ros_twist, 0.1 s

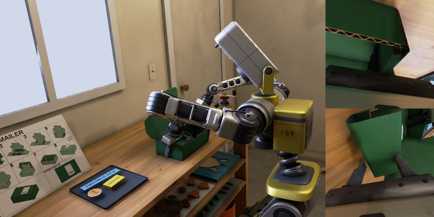R 468 -163 99, 28 58 -76, 2 79 61, 71. L 474 100 21, 37 0 -93, 2 100 0, 9. Base. Camera -277 1074 622, 59 -76 -29, -80 -59 -10

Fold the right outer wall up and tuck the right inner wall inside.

right_twist: {linear: {x: 0.024, y: 0.095, z: -0.042}, angular: {x: -0.12, y: 0.00, z: 0.00}}
right_gripper: {position: 0.066}
left_twist: {linear: {x: 0.000, y: 0.000, z: 0.000}, angular: {x: 0.00, y: 0.00, z: 0.00}}
left_gripper: {position: 0.007}
cmd_vel: {linear: {x: 0.000, y: 0.000}, angular: {z: 0.00}}
